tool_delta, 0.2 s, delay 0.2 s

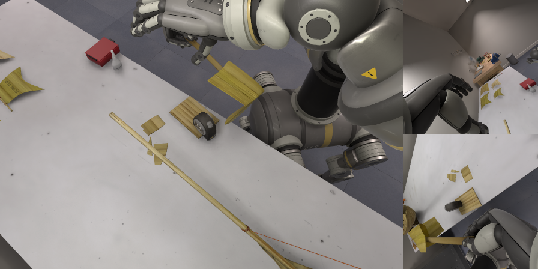R -26 536 597, 82 2 -57, -21 94 -28, 0, tips 14 34 104, 18 43 105, 4 41 105, -10 38 102, -23 40 92. L -35 260 292, -41 89 20, 80 45 -39, 66, tips 12 0 104, 18 -79 105, 4 -78 106, -11 -79 102, -23 -80 90. Camera 1466, 1 87 49, 100 -1 0

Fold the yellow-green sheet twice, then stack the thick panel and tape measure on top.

R547527542492504505500t503532481i497476485m501486491l500500500 L500500500500500500501i500500500m500500500r500500500l500500500
